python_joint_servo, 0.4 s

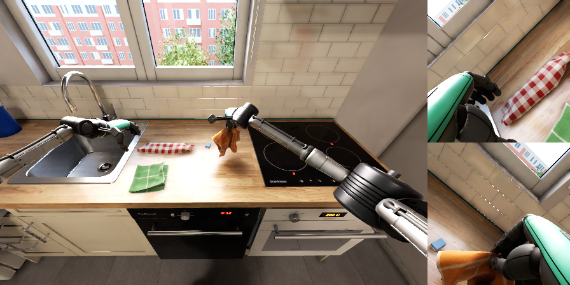R joints 61 21 -61 73 20 -54 48, 679 -65 335, 33 3 -94, 94 11 33, 0, tips 13 39 125, 20 54 126, 3 53 127, -13 47 122, -27 49 109. L joints 50 57 -52 79 69 -38 1, 622 346 308, 23 -6 -97, -94 24 -24, 73, tips 15 -3 125, 21 -90 125, 4 -91 126, -13 -91 122, -28 -93 108. Torso joints 423. Base. Head 0 39. Camera 88 0 734, 77 0 -63, 0 -100 0
right.servo_j([1.060, 0.372, -1.072, 1.281, 0.354, -0.938, 0.832])
right.gripper.move(0.000)
right.move_thumb(0.013, 0.039, 0.125)
right.move_index(0.020, 0.054, 0.126)
right.move_middle(0.003, 0.053, 0.127)
right.move_ring(-0.013, 0.047, 0.122)
right.move_little(-0.027, 0.049, 0.109)
left.servo_j([0.879, 1.003, -0.905, 1.382, 1.206, -0.670, 0.012])
left.gripper.move(0.073)
left.move_thumb(0.015, -0.003, 0.125)
left.move_index(0.021, -0.090, 0.125)
left.move_middle(0.004, -0.091, 0.126)
left.move_ring(-0.013, -0.091, 0.122)
left.move_little(-0.028, -0.093, 0.108)
torso.move(0.423)
base.move(0.000, 0.000, 0.000)
head.move(0.001, 0.680)

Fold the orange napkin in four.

right.servo_j([1.074, 0.301, -1.088, 1.184, 0.207, -0.934, 0.980])
right.move_thumb(0.018, 0.066, 0.114)
right.move_index(0.020, 0.039, 0.120)
right.move_middle(0.004, 0.044, 0.122)
left.servo_j([0.879, 1.004, -0.905, 1.383, 1.206, -0.670, 0.012])
left.gripper.move(0.072)
left.move_middle(0.004, -0.090, 0.126)
head.move(0.003, 0.681)
